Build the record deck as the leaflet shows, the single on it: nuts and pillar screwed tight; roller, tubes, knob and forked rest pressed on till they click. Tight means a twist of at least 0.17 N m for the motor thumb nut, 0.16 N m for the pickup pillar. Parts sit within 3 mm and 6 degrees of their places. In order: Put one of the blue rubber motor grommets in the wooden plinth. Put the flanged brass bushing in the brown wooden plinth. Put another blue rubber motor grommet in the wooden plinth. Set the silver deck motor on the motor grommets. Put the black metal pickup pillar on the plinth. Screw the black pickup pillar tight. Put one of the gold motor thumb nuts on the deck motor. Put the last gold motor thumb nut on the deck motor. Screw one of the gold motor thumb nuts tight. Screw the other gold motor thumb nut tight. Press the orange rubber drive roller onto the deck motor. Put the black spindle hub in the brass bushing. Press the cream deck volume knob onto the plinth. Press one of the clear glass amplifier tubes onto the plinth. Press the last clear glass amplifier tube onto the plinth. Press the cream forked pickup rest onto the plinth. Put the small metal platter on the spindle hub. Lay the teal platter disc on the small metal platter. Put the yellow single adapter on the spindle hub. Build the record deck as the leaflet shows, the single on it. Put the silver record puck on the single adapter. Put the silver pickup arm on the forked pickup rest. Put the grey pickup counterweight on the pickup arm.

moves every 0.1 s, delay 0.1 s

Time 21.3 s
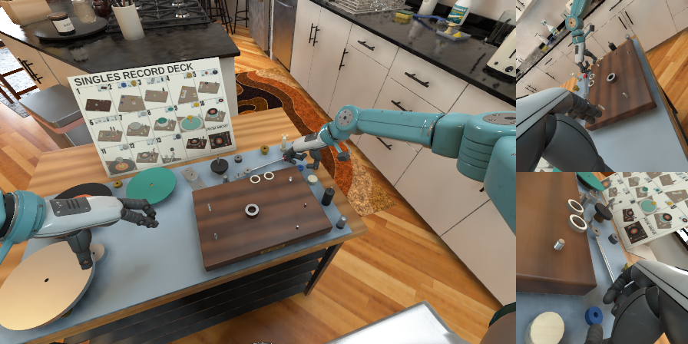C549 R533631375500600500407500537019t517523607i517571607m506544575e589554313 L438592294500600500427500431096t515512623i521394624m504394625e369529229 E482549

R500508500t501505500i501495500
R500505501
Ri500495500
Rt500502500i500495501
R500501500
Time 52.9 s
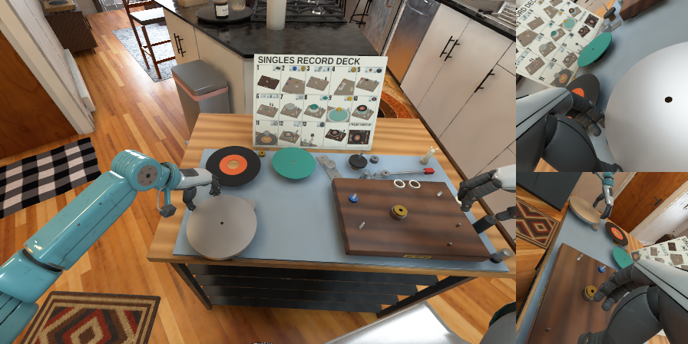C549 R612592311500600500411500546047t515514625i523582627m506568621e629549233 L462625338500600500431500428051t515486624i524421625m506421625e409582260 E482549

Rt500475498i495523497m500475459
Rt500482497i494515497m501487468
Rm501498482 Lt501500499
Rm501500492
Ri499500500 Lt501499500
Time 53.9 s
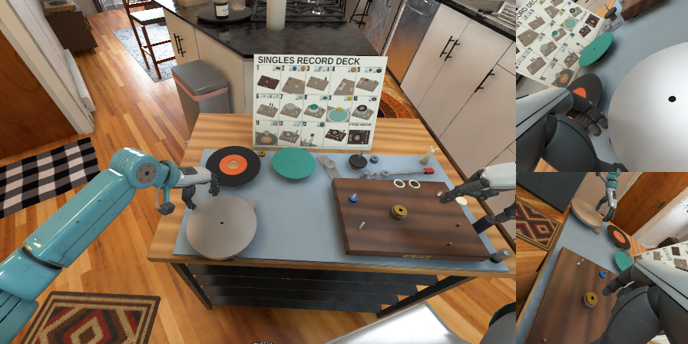C549 R603593313500600500409500542049t515504623i515592625m506544574e630549235 L461623339500600500431500428049t516485624i524421625m506421625e409581261 E482549

R451504511500492500500t501512484i501486484 L501470495500502500500i500499500
R448505511500491501500i501489485 L503465487500505500500
R447505512500491501500t501511491i501491492 L507463476500508500500
R447505512500491500500i500498499e501492539 L510464466500512500500
R447505512500491500500t500503498i500499499m500500499 L511469460499514500500
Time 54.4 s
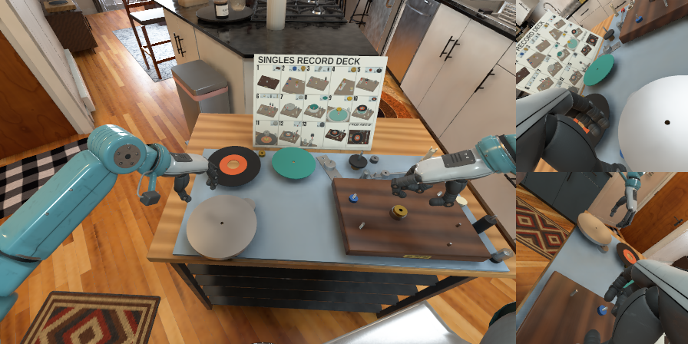C549 R576596319501600499404501526024t517520607i516574608m506544574e631545253 L464604330500600501423501436050t515485624i524420625m506421625e403576261 E482549

R447505513501491501500i500497499m499500500 L512474457499515500500
R447506512501491501500t500502500i501494500m500500501 L513478458499515500500
R447506512501491501500m500500501 L512482460499514500500
R447507513500491500500t500503500 L510487467499512500500
R447507513500492500500t500501500i500499500 L507492475499509500500
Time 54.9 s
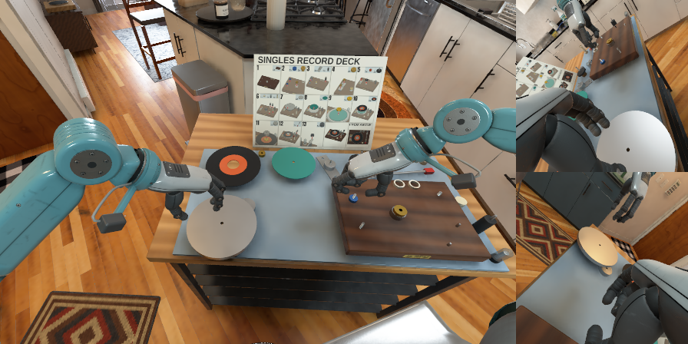C549 R547599325501600500400501510019t517523607i517569608m506544575e624534282 L470593308500600501409500458050t515485624i524420625m506421625e398575258 E482549

R446508513501492501500t500504499i500495498m500500498 L504496486
R447508513501491501500t500501500i500500499m500500499
R447508512500491501500i500501500
R447508513500491501500m500500501
R447509513501491501500
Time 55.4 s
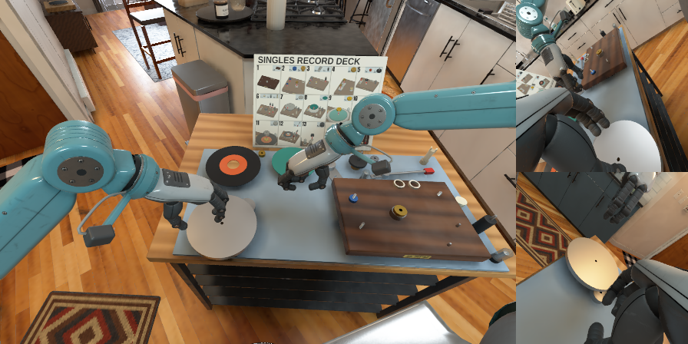C549 R518603331501600499400500493017t517525606i517568607m506544574e602530308 L471592305500600500408500462050t515485624i524420625m506421625e398575258 E482549

R447510512501491501500
R447511512501492501500e448508527
R448512513501492500500e447510522
R448513513501491500500e446515517
R448514512500491501500e445519512
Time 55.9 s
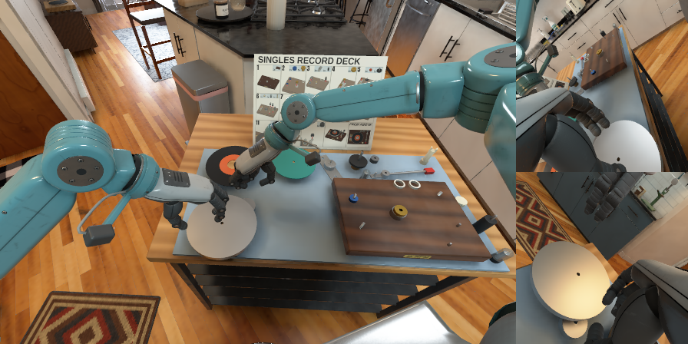C549 R490609338501600500403501477017t517524606i517569608m506544574e574536321 L471592305500600500408500462050t515485624i524420625m506421625e398574258 E482549

R450517512500492501500
R452519512501492500500
R458521510501493500500
R466522507501495501500
R479522505501497501500
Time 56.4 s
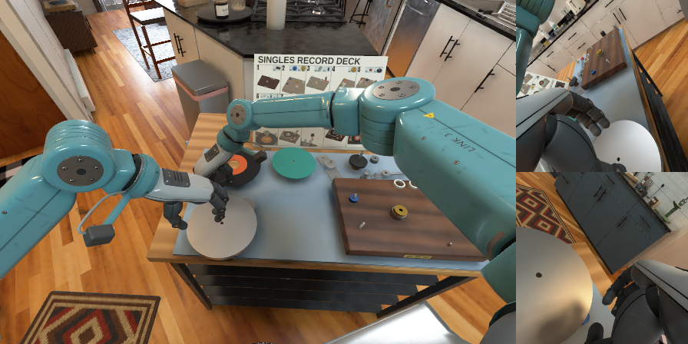C549 R466620343500600499407500464017t517524606i517569608m506544574e546549321 L471592305500600500408500462050t515485624i524420625m506421625e398574258 E482549

R489519503501498500500
R496511502
hold
R500500501
hold
R500502500
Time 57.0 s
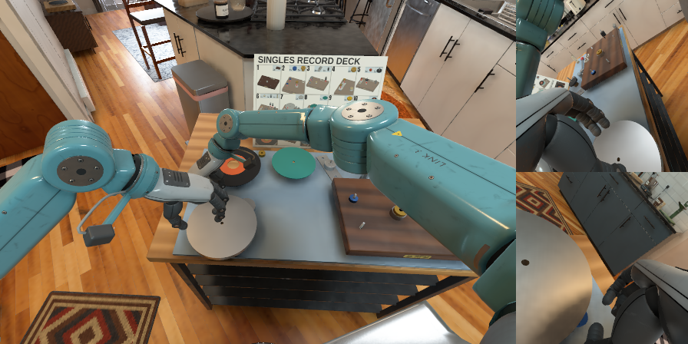C549 R463625344500600500408500462017t517524606i517569608m506544574e540553319 L471592305500600500408500462050t515485624i524420625m506421625e398574258 E482549

R500509501
R500517501
R500520501
R501518501t501503500i500497500
R502512497t501505500i500495500e500503498
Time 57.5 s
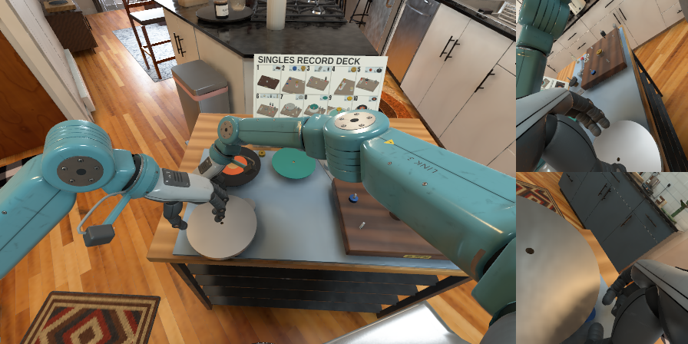C549 R464632344500600500407500462017t517525606i517569608m506544574e537559316 L471592305500600500408500462050t515485624i524420625m506421625e398574258 E482549

R503505492
R503502494i500495500
Rt500502500
Rt500502500i500498501
R501501500500500500500t500499499i500499500
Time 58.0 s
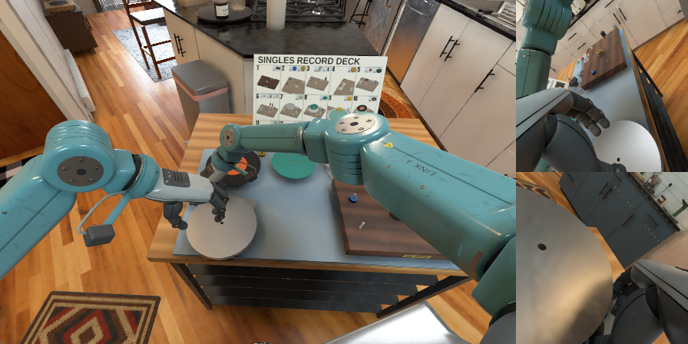C549 R464634342500600500407500462008t517530607i518562607m506544574e539558317 L471592305500600500408500462050t515485624i524420625m506421625e398575258 E482549

Rt500501499i500497499m500500498
Rt500504497i501495497m500500497
R500501501t501506498i501494498m500500497
R497500505m500500497
R494497509m500500497
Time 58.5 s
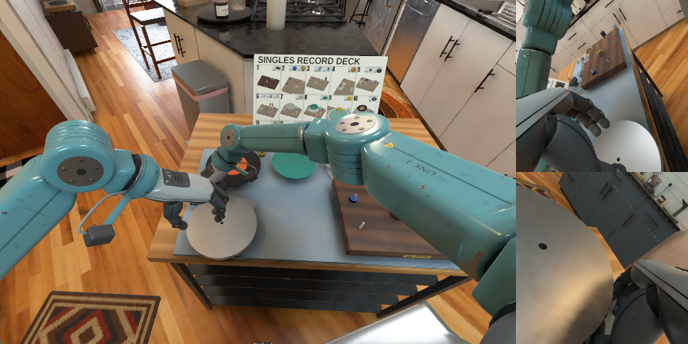C549 R464634343500600500407500462007t518531606i518561607m506544571e538558317 L471592305500600500408500462050t515485624i524420625m506421625e398575258 E482549

R495491507t500503499i501496499m500500497
R498482502t499501499i500497499m500500497
R501472501m500500497
R503468499
R513475496500498500500m500501498e523480510
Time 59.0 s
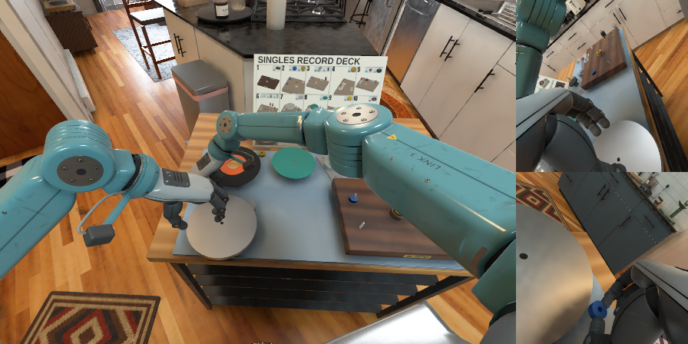C549 R463623345500600500407500462007t518531606i518561608m506544566e540552319 L471592305500600500408500462050t515485624i524420625m506421625e398575258 E482549

R526485492500496500500e533484509
R540492489499494500500t500502499i501496498e543489507
R549495487499492500500i501495498m500500499e548492504
R553497485499491500500t500503499e550493500
R553497485499492500500t500504498i501494497m500500499e549493496
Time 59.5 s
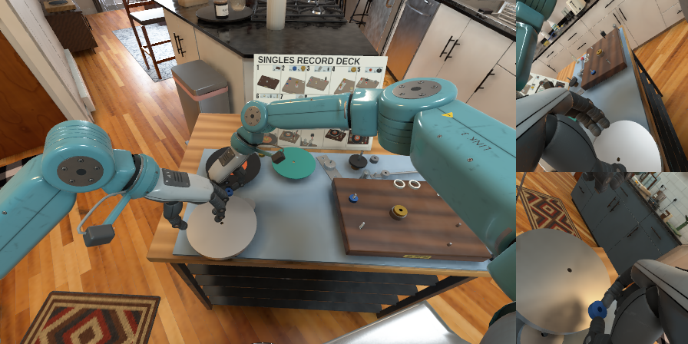C549 R484618339500600501412500452007t518531606i518561608m506545564e563546322 L471592305500600500408500462050t515485624i524420625m506421625e398575258 E482549

R553498485499492500500t500505498i501493497e547494493
R553498485499491500500m500500499
R553498485499491499500
R553498485500492499500t500505497
R553499485500492500500e540494482
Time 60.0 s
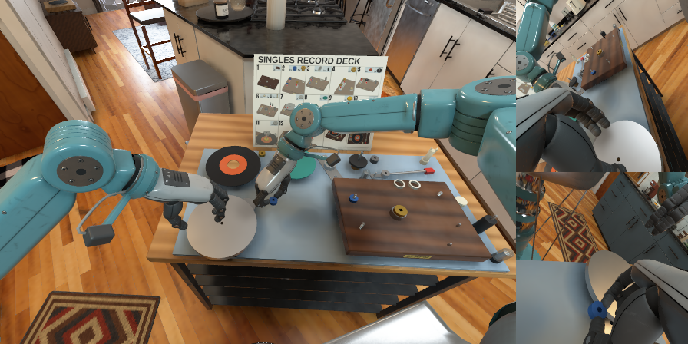C549 R513616331500600501420500439007t518531607i518561608m506545563e588543316 L471592305500600500408500462050t515485624i524420625m506421625e398575258 E482549

R553499485499491500500
R553498485499491499500
R553498485499492499500
R553499485499492499500
R551499486499492499500
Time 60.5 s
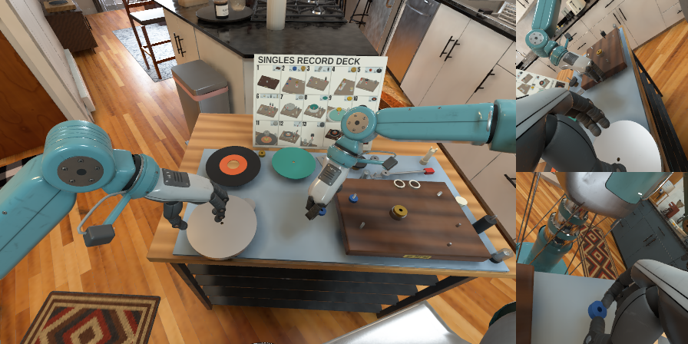C549 R541616322499600501431500428006t518532606i518561608m506545563e607541303 L471592305500600500408500462050t515485624i524420625m506421625e398575258 E482549

R545499487499492499500
R539500489500494499500
R530500492500495500500
R521499495t500503498i501494497
R510500498499498499500t500501499i501496498
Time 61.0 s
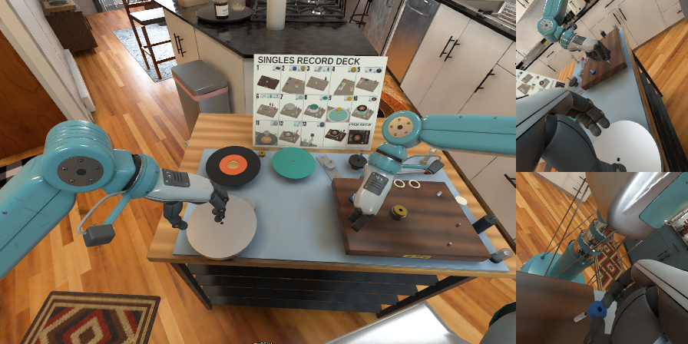C549 R560615317499600501438500421006t518532606i518561608m506545563e617540293 L471592305500600500408500462050t515485624i524420625m506421625e398575258 E482549

R503500499t500500499i501497498
Rm500500501
hold
Rm500500502
R499502501499500499500
R498503502498500499500e495498507
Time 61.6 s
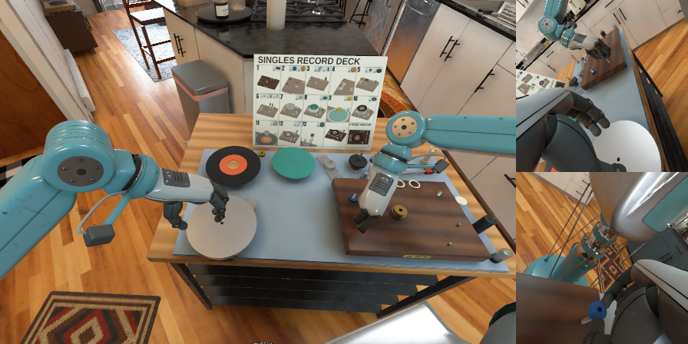C549 R561615317500600500439500421007t518531606i518561607m506545565e617540293 L471592305500600500408500462050t515485624i524420625m506421625e398575258 E482549

R498504502498500499500
R499503502
R500503500
R500504500
R500505500
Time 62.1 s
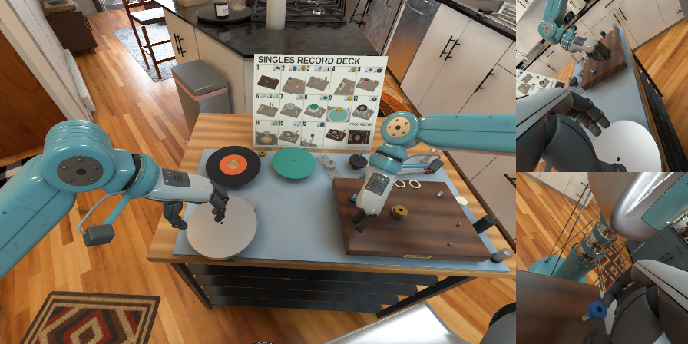C549 R560617317501600498439499421007t518531606i518561607m506545565e615539295 L471592305500600500408500462050t515485624i524420625m506421625e398574258 E482549

R500505500
R500503500
R500502500
Rt500502499i500496499m500500499 L500500500
Rt500501500i500497500
